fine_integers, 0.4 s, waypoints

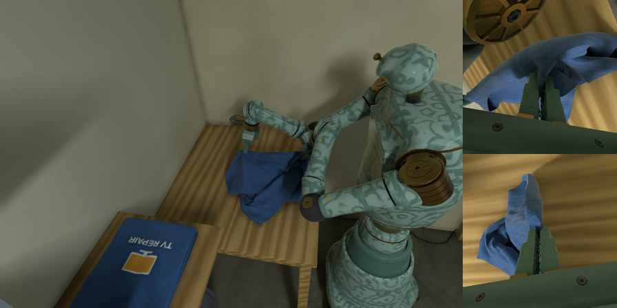R 618 -131 209, 24 8 -97, 1 -100 -8, 4. L 365 -96 217, 39 -29 -87, -57 67 -48, 5. Base. Camera 369 843 1042, 24 -73 -64, -97 -21 -12
61780,-13143,20861,-30411,-2,-3752,390,36497,-9599,21665,-9985,26206,-6147,503,0,0,0

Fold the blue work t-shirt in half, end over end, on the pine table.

61833,-13102,20817,-30472,-14,-3968,0,36463,-9572,21661,-9957,26218,-6157,301,-39,-9792,-268
